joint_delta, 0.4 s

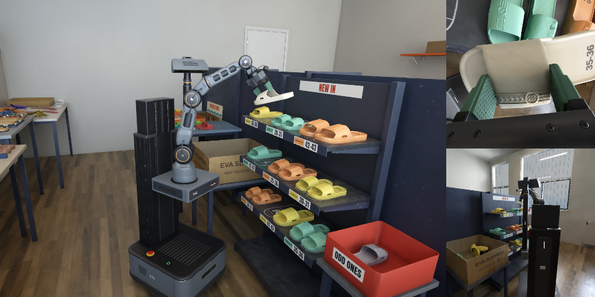R joints -33 3 58 0 83 130, 425 241 1247, 49 33 -80, 87 -19 45, 70. Torso joints 327. Base. Camera 1132 -1191 1375, -54 80 -27, 82 57 3

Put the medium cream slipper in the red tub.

R499501500499499501491 B527500488
